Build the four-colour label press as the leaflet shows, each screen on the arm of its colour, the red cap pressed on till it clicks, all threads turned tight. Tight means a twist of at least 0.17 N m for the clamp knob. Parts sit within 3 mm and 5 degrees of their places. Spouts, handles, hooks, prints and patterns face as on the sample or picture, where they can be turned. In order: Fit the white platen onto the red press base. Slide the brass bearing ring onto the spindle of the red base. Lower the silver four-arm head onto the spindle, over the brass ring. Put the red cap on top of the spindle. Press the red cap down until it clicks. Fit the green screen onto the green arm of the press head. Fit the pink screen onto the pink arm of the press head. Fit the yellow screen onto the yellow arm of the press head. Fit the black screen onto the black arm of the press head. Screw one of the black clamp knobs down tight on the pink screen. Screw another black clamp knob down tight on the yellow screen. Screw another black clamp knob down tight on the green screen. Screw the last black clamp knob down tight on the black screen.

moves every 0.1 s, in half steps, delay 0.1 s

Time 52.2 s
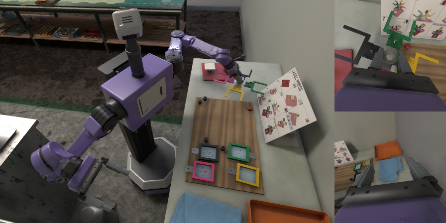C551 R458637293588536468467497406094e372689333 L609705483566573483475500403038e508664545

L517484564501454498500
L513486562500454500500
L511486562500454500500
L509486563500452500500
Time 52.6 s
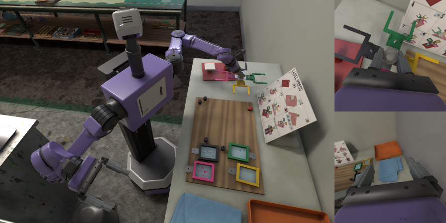C551 R458637293588536468467497406094e372689333 L613703494568573503504500400038e509663545

L507486562500454500500
L505488562500454500500
L502488563501454498500
L501490560501454498500e518480496
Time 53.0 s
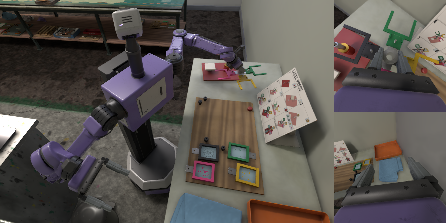C551 R458637293588536468467497406094e372689333 L614701506564573522532500405038e512661545

L499490559500454500500
L497490559500454500500
L496492558500454500500
L493492559502454501500
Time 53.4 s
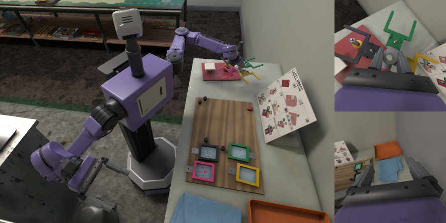C551 R458637293588536468467497406094e372689333 L614700517555573539558500419038e515658544

L491494559502454501500
L487494557502454501500
L486494555501454498500
L484496554501454498500
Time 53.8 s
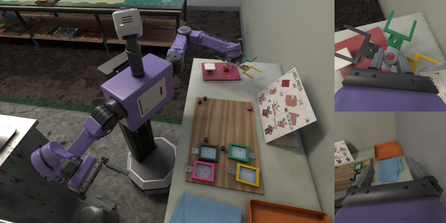C551 R458637293588536468467497406094e372689333 L613700527542573554579500439038e519656543

L482496553500454500500
L482498553500454500500
L481498552500454500500
L479500552502454501500
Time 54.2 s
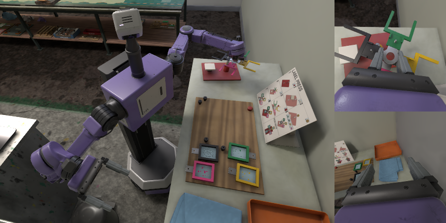C551 R458637293588536468467497406094e372689333 L611700537525573563593500463038e523655542

L477502549502454501500
L476508549500452500500
L474512548501454498500
L476520540501462498500
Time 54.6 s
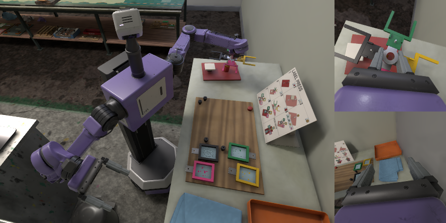C551 R458637293588536468467497406094e372689333 L607701547505573568600501492038e526654540

L480526531502472501500
L487520517502484501500
hold
L498498499500498500500
